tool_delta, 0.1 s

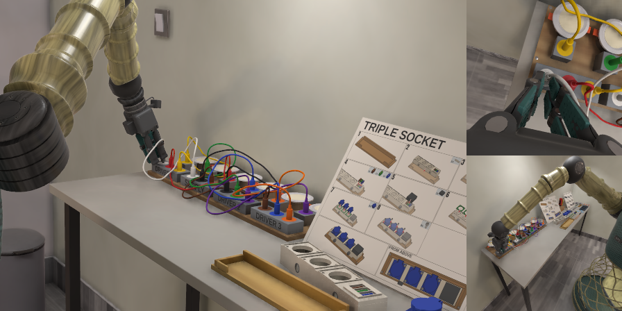R -197 518 2099, 35 91 23, 57 0 -82, 12. Camera 1422, 1 24 97, 100 -4 0

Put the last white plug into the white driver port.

R494501511500499500495
